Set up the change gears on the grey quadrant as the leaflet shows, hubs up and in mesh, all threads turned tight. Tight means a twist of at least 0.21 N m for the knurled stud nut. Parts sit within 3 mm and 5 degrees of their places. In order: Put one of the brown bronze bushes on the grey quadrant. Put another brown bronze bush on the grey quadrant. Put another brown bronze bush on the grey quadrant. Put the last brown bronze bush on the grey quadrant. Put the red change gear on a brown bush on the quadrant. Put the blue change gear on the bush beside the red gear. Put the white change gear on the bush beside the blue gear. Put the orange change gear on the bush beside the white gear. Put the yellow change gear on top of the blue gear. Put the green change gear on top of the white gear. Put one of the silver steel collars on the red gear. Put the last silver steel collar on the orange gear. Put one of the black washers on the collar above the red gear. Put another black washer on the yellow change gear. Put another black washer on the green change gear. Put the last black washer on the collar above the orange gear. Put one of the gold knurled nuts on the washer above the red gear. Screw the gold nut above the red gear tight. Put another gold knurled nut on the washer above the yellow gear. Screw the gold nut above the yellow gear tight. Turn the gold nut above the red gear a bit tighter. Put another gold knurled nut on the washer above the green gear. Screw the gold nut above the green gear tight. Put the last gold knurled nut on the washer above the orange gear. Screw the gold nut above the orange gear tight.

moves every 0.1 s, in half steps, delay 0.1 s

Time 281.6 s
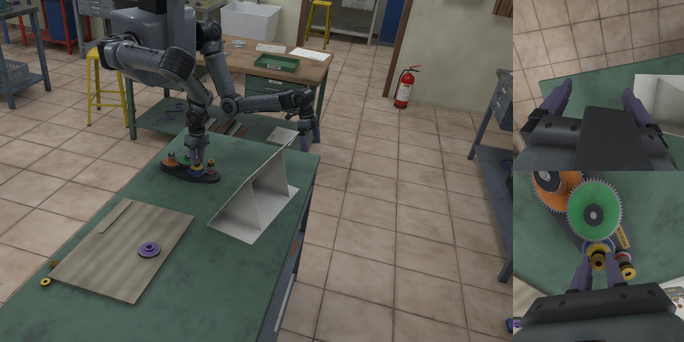C533 R458741629500600500581500559027e447619577 L580726650527594479438500422094e491706703

R500500500501616499500
R500500500500616500500
R500500500500618500500e489526485
R500500500501618499500 Le500500500
R500500500500616500500e488526487
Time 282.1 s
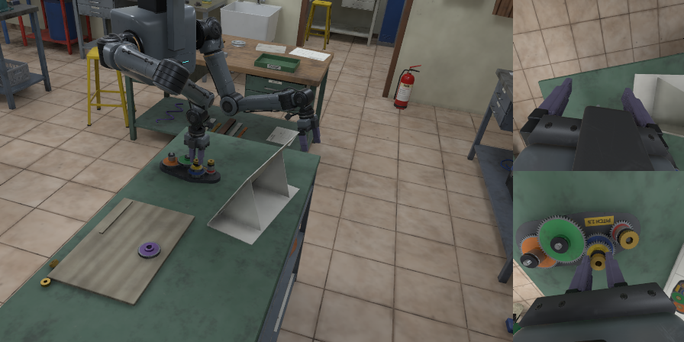C533 R457741629500600500588500452027e443628571 L580725650527594479438500422094e491705703

R500500500500616500500
R500500500500616500500
R500500500500616500500e490524494
R500500500500616500500
R501500499500618500500
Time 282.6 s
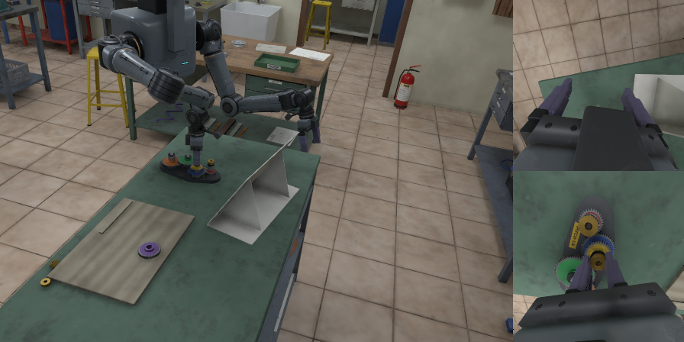C533 R457741629500600500496500400027e439635568 L580726650527594479438500422094e491706703

R501500499500618500500e490520494
R501500499500616500500
R501500499500616500500
R501500499500616500500
R501500499500616500500e493518499
